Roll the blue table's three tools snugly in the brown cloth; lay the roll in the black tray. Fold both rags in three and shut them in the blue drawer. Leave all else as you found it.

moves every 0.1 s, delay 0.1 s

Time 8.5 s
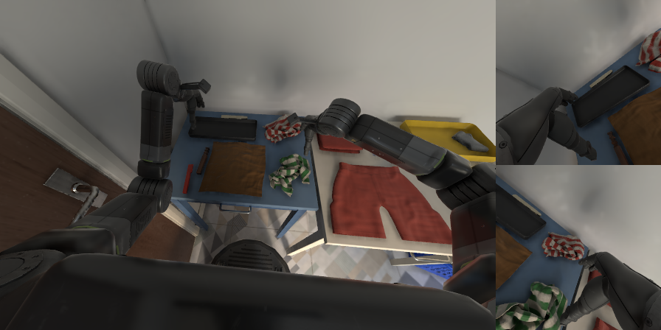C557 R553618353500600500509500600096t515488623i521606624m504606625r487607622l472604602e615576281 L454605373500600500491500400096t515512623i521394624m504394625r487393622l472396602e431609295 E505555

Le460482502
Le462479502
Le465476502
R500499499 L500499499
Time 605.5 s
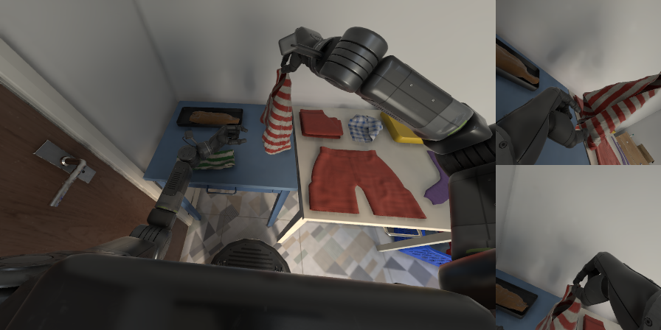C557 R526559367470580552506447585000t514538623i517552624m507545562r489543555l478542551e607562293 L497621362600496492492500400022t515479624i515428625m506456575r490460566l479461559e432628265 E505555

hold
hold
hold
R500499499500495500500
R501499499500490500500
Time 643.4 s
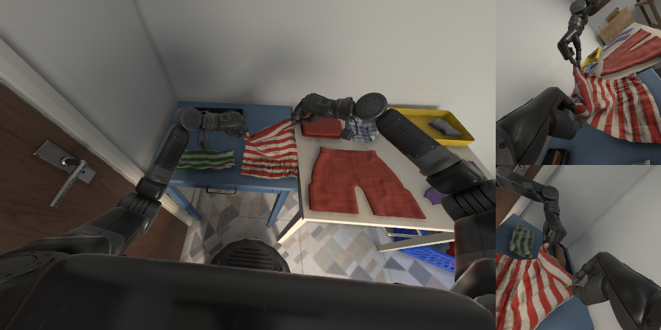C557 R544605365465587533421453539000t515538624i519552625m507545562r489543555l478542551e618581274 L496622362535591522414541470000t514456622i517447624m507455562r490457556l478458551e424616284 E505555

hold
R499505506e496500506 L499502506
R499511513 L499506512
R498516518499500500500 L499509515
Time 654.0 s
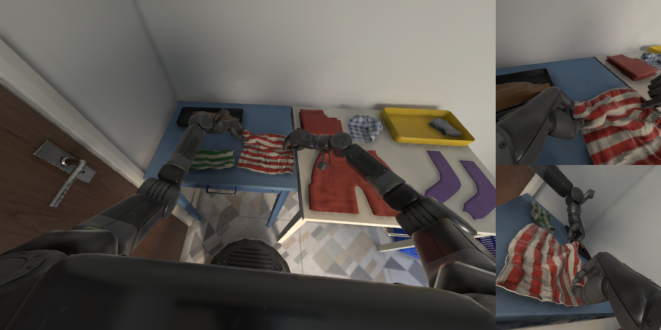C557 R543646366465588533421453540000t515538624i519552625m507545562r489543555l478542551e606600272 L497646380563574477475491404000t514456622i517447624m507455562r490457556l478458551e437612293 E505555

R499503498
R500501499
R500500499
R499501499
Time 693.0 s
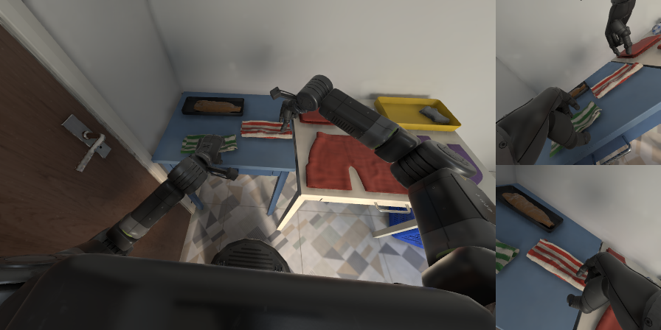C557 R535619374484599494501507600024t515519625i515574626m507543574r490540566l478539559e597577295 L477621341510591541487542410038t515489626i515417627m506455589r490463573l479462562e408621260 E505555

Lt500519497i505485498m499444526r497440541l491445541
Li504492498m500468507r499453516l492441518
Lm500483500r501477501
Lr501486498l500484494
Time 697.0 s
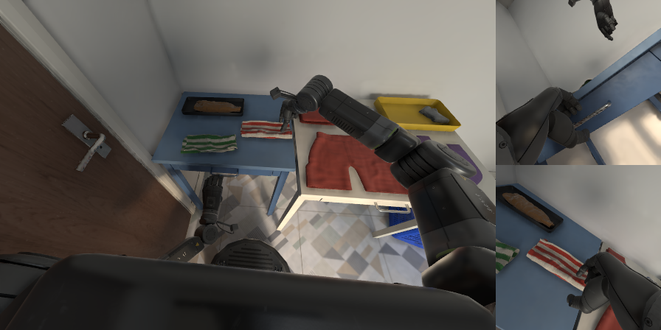C557 R535619374484599494501506600024t515519625i515574626m507543574r490540566l478539559e597577296 L470669333507553585496585447037t515479625i521427625m504428625r488427622l473426609e417627230 E505555

L502501505502500500500t499500500
L501502505502500500500t500497500i500501500m500501500
L501502506502500500500t501491498i500505499m500503499
L501502505502500500500t500501500i500501500m500501500
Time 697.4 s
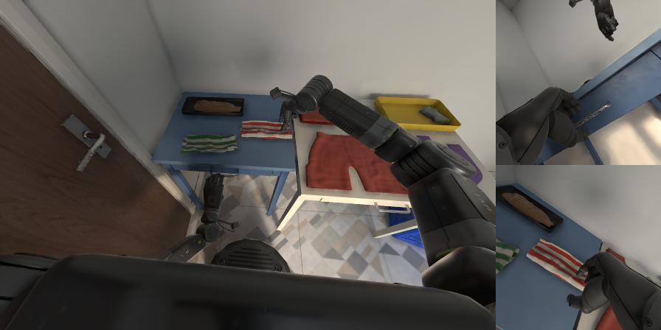C557 R535619374484599494501506600024t515519625i515574626m507543574r490540566l478539559e597577296 L471669336507550586496587450033t515477624i521428625m504429625r488429622l473427609e419628233 E505555

L501501505502500500500t500503500
L501501506502500500500t499505501i500499501
L502501506502500500500m500499500
L502502505502500499500
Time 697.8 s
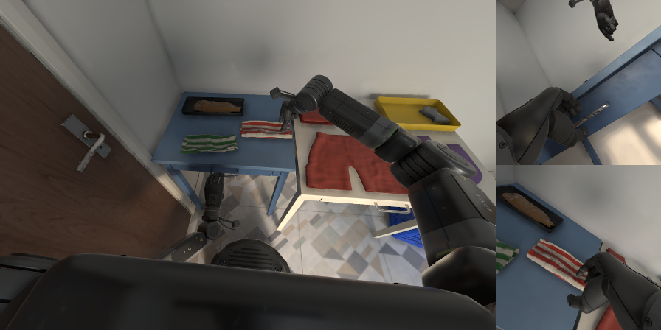C557 R535619374484599494501506600024t515519625i515574626m507543574r490540566l478539559e597577296 L471670338507548588496588452031t515476624i521429625m504430625r488429622l473427609e420629236 E505555

L502501505502500499500
L501501505
L501501505501500500500
L500501506
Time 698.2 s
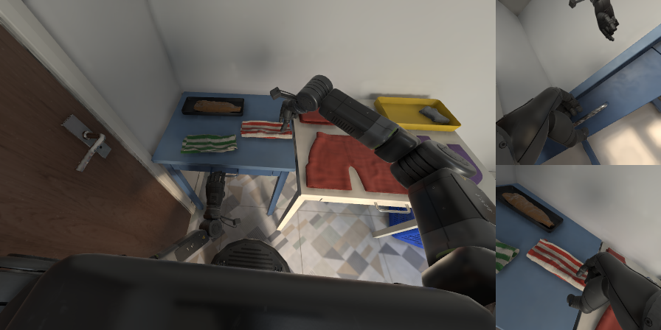C557 R535619374484599494501507600024t515519625i515574626m507543574r490540566l478539559e597577296 L472671340507546589497589454032t515477624i521430626m504430625r488429622l473427609e422629239 E505555

L500501506
L500501506
L501501505
L500501506
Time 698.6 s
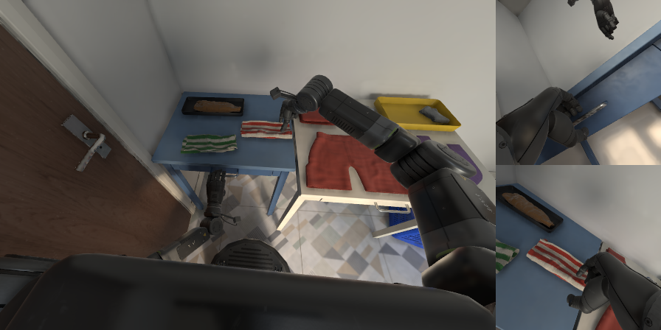C557 R535619374484599494501507600024t515519625i515574626m507543574r490540566l478539559e597577296 L472671343507545589497589455032t515477624i521430626m504430625r488429622l473427609e423630241 E505555

L500501506
L500500505
L501500503
hold
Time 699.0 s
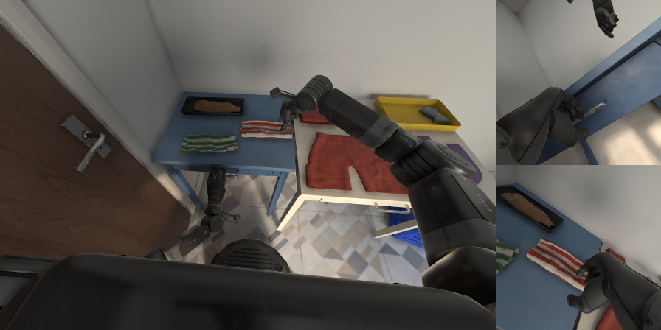C557 R535619374484599494501507600024t515519625i515574626m507543574r490540566l478539559e597577296 L472672345507545589497589455032t515477624i521430626m504429625r488429622l473427609e424630243 E505555

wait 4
L499499499
hold
hold
L500499499
hold
hold
Lt500497500i500504500m500503500r500504500l500504500
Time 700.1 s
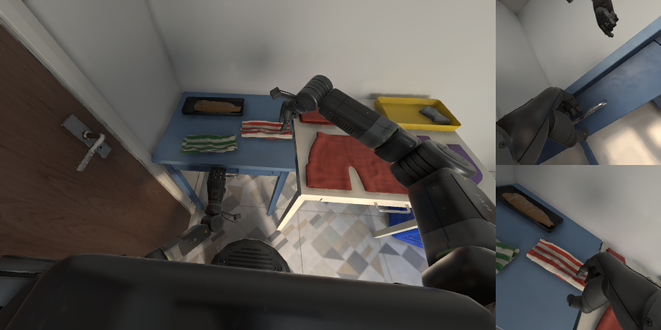C557 R535619374484599494501507600024t515519625i515574626m507543574r490540566l478539559e597577296 L472672345507545589497589455032t515477624i521430626m504429625r488429622l473427609e424630243 E505555

Lt500495500i500506500m500505500r500505500l500505500
Lt500495500i500506500r500505500l500505500
Lt500496500i500506500m500505500r500505500l500505500
Lt500496500i500506500m500505500r500505500l500505500
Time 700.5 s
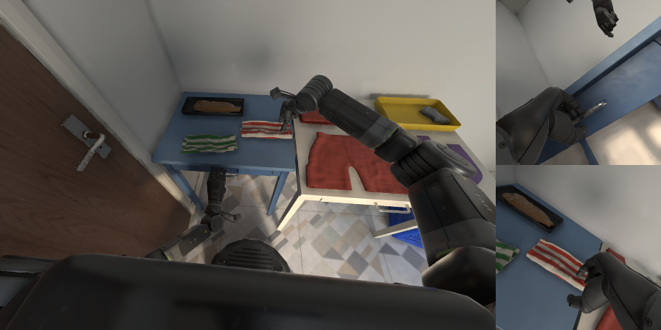C557 R535619374484599494501507600024t515519625i515574626m507543574r490540566l478539559e597577296 L472672345507545589497589455022t515472624i521436626m504434625r488434622l473432609e424630243 E505555

Lt500496500i500506500m500505500r500505500l500504500
Lt500496500i500506500m500505500r500505500l500504500
Lt500496500i500507499m500505500r500505500l500504500
Lt500496500i500507499m500505500r500505500l500504500
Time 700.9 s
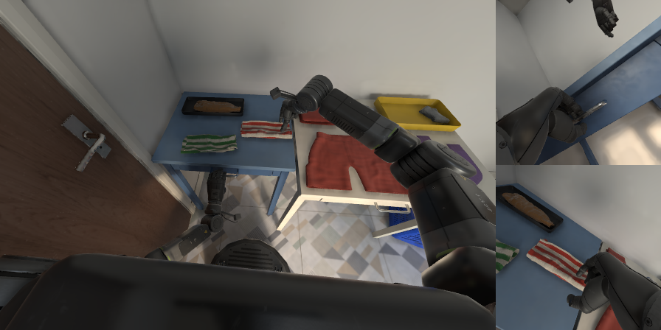C557 R535619374484599494501507600024t515519625i515574626m507543574r490540566l478539559e597577296 L472672345507545589497589455010t515467624i521444626m504441625r488441622l472438609e424630243 E505555

Lt500495500i500501500m500505500r500506500l500504500
Lt500495500m500505500r500506500l500504500
Lt500495500m500505500r500500499l500504500
Lt500499500i500503500m500501500r500503499l500505500
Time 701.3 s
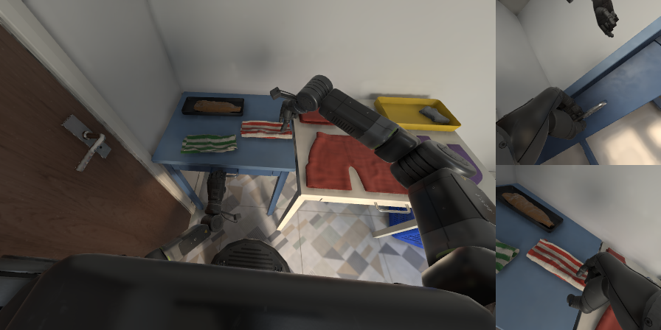C557 R535619374484599494501507600024t515519625i515574626m507543574r490540566l478539559e597577296 L472672345507545589497589455002t515462625i521445626m504447626r487445623l472443609e424630243 E505555

Lt501486494i500510496m500503498r501505498l500506500
Lt503473487i499517492m501506496r501506498l501501500
Lt504466482i498520490m501508495r501507497l501503499
Li498518491
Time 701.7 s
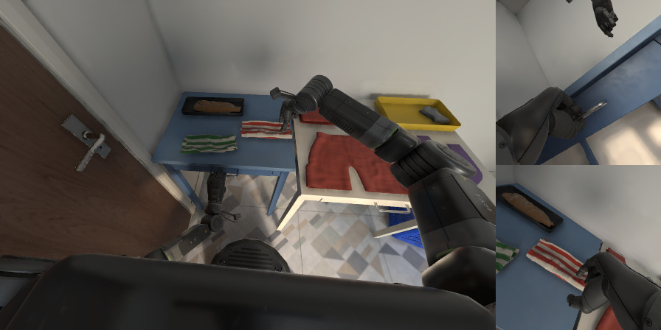C557 R535619374484599494501507600024t515519625i515574626m507543574r490540566l478539559e597577295 L472672346507545589496589455000t516459624i521448625m504449624r487446622l472445610e424630243 E505555

Li498518491l501503499
Ll501503499
Lm500506497
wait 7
L500498495
L499498492
L499498490
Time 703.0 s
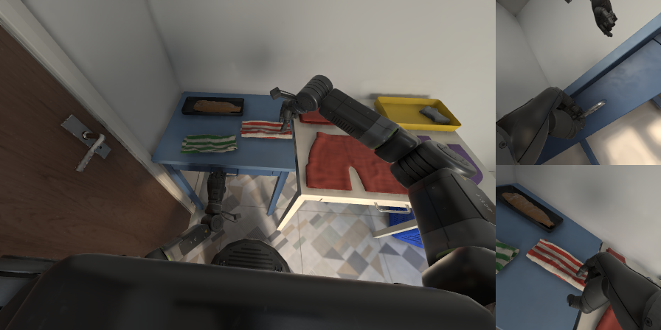C557 R535619374484599494501507600024t515519625i515574626m507543574r490540566l478539559e597577295 L472672345507545589496589455000t515459623i521448625m504450624r487447622l472446609e424630243 E505555

L499498488
L499498487
L499498487
L499498488
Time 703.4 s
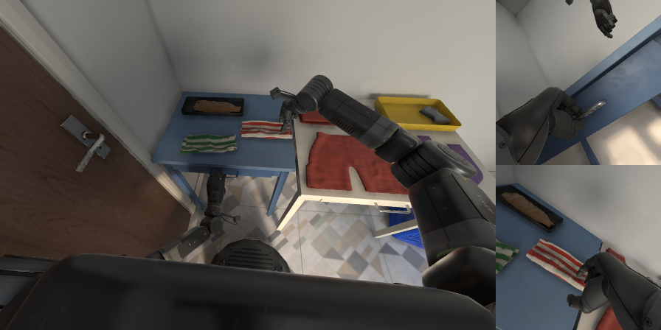C557 R535619374484599494501507600024t515519625i515574626m507543574r490540566l478539559e597577295 L472672343507545589496589455000t515459623i521448625m504450624r487447622l472446609e423630241 E505555

L499498488
L499498488
L499498488
L499498488t504469483m501505497r501506497l502504499e499500489
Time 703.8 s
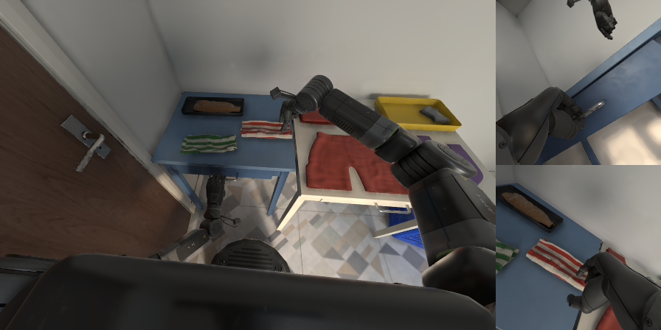C557 R535619374484599494501507600024t515519625i515574626m507543574r490540566l478539559e597577295 L472672340507545589496589455000t515459623i521448625m504450624r487447622l472446609e422630239 E505555

L499498488
L499498488
L499498488
L499498488
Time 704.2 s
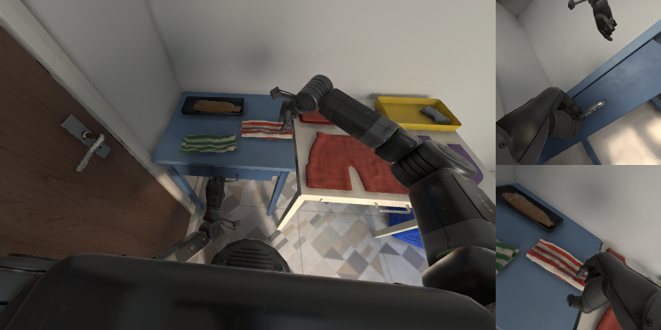C557 R535619374484599494501507600024t515519625i515574626m507543574r490540566l478539559e597577295 L471672338507545589496589455000t516459623i521448625m505449624r487447622l473446609e422630237 E505555

L499498488
L499498488
L499498488
L499498487
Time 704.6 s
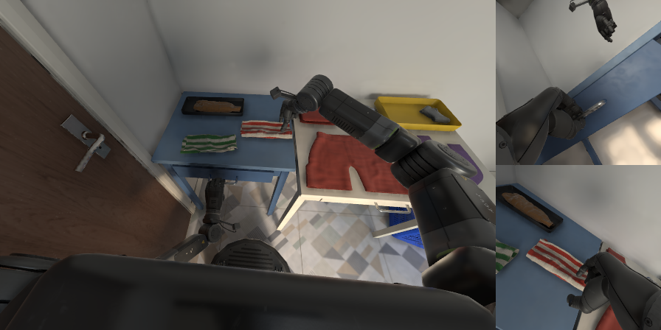C557 R535619374484599494501507600024t515519625i515574626m507543574r490540566l478539559e597577295 L471672335507545589496589455000t516459623i521448625m505449624r487447622l473446609e421629235 E505555

L499498487
L499498488
L499498488
L499498488
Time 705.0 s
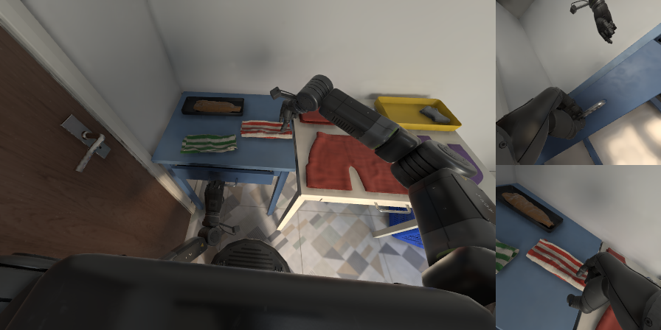C557 R535619374484599494501507600024t515519625i515574626m507543574r490540566l478539559e597577295 L471672333507545589496589455000t516459623i521448625m505449624r487447622l473446609e420629234 E505555

L499498488
L499498488
L499498488
L499498488
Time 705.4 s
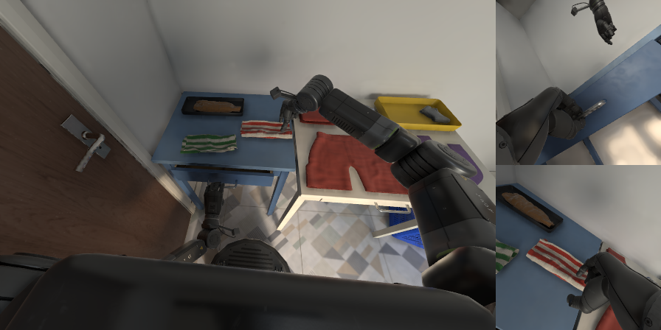C557 R535619374484599494501507600024t515519625i515574626m507543574r490540566l478539559e597577295 L471672330507545589496589455000t516459623i521448625m505449624r487447622l473446609e420629232 E505555

L499498488
L499498488
L499498488t504470484i498518492m500504498r501507497l502505498
L499498488
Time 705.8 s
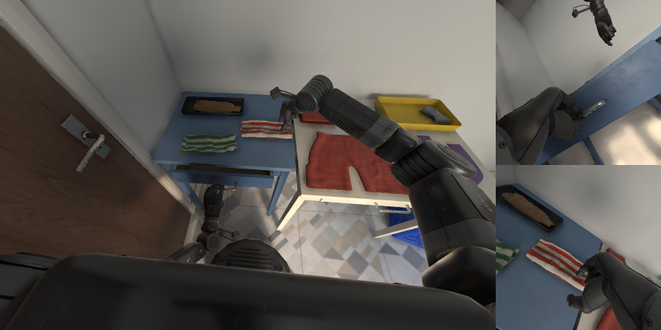C557 R535619374484599494501507600024t515519625i515574626m507543574r490540566l478539559e597577295 L471672328507545589496589455000t516459623i521448625m505449624r487447622l473446609e419628230 E505555

L499498487
L500498487
L500498487
L500498488
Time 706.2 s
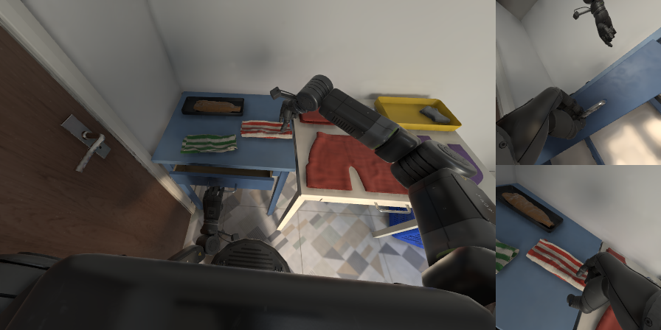C557 R535619374484599494501507600024t515519625i515574626m507543574r490540566l478539559e597577295 L470672326507545589496589455000t516459623i523448625m504449624r487447622l473446609e418628229 E505555

L500498488
L500498488
L500498487
L500498487
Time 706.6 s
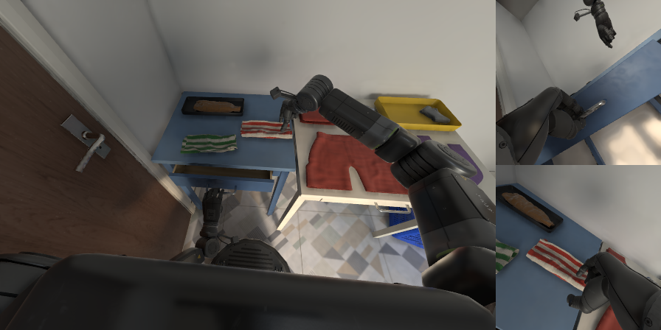C557 R535619374484599494501507600024t515519625i515574626m507543574r490540566l478539559e597577295 L470672323507545589496589455000t516459623i523448625m504449624r487447622l473446609e418627227 E505555

L500498487
L500498488i496519490
L500498488
L500498487
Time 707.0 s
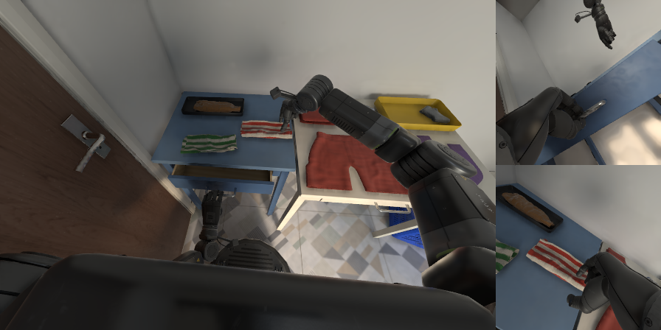C557 R535619374484599494501507600024t515519625i515574626m507543574r490540566l478539559e597577295 L470672321507545589496589455000t516459623i522448625m504449624r487447622l473446609e417627226 E505555

L500498487
L499498487i499518491r502508497
L499498488
L499498488
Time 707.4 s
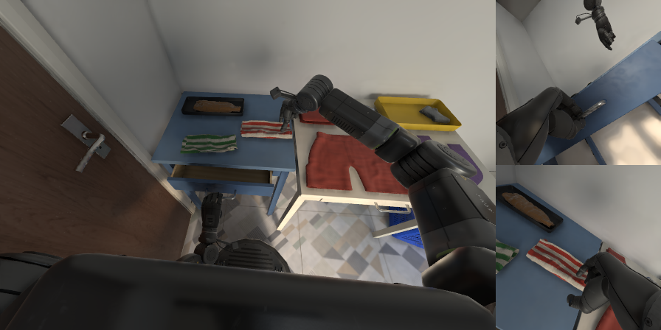C557 R535619374484599494501507600024t515519625i515574626m507543574r490540566l478539559e597577295 L470672318507545589496589455000t516459623i520448625m504449624r488447622l473446609e416626225 E505555

L499498488
L499498488
L499498488
L499498487
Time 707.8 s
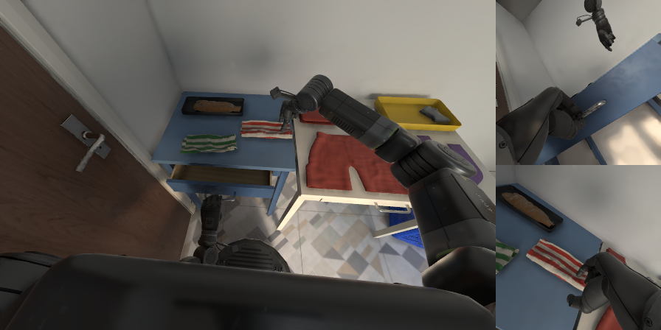C557 R535619374484599494501507600024t515519625i515574626m507543574r490540566l478539559e597577295 L470672316507545589496589455000t516459623i519448625m504449624r488448622l472446609e416626223 E505555

L499498487
L499498488
L499498488
L499498488
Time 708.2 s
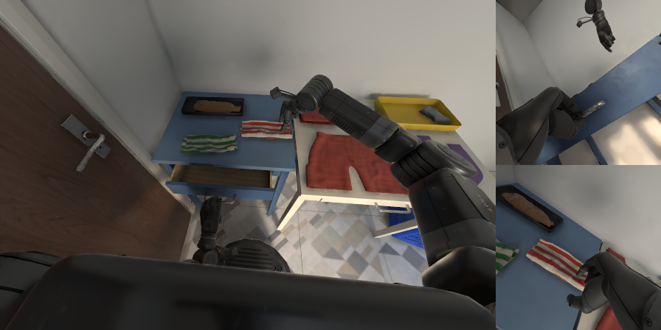C557 R535619374484599494501507600024t515519625i515574626m507543574r490540566l478539559e597577295 L470672313507545589496589455000t515459623i519448625m504449624r488448622l472446609e415625222 E505555

L499497487
L499497488
L499498487
L499498488t503470484i500517492e500497491
